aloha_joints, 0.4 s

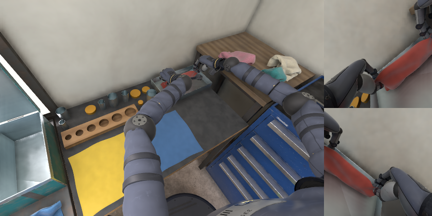R joints 75 40 -78 60 76 -27 3, 782 -269 82, 35 12 -93, 88 29 37, 0, tips 17 41 124, 24 54 125, 6 52 125, -10 43 56, -21 42 51. L joints 79 -6 -93 48 25 -60 80, 752 -70 65, 36 3 -93, -93 -7 -36, 0, tips 15 -34 125, 23 -48 125, 7 -50 126, -10 -43 56, -22 -42 51. Torso joints 617. Base. Camera 170 213 665, 55 -26 -80, -33 -94 8
[1.383, -0.101, -1.617, 0.843, 0.435, -1.039, 1.398, 0.00, 0.015, -0.034, 0.125, 0.023, -0.048, 0.125, 0.007, -0.050, 0.126, -0.010, -0.043, 0.056, -0.022, -0.042, 0.051, 1.306, 0.693, -1.367, 1.048, 1.335, -0.474, 0.051, 0.00, 0.017, 0.041, 0.124, 0.024, 0.054, 0.125, 0.006, 0.052, 0.125, -0.010, 0.043, 0.056, -0.021, 0.042, 0.051, 0.617, 0.000, 0.000, 0.000]

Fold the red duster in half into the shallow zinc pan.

[1.373, -0.093, -1.592, 0.878, 0.494, -1.084, 1.359, 0.00, 0.016, -0.054, 0.119, 0.021, -0.040, 0.122, 0.006, -0.041, 0.121, -0.010, -0.043, 0.056, -0.022, -0.042, 0.051, 1.302, 0.731, -1.383, 1.112, 1.311, -0.539, 0.101, 0.00, 0.016, 0.046, 0.122, 0.023, 0.050, 0.124, 0.006, 0.049, 0.123, -0.010, 0.043, 0.057, -0.021, 0.042, 0.052, 0.617, 0.000, 0.000, 0.000]
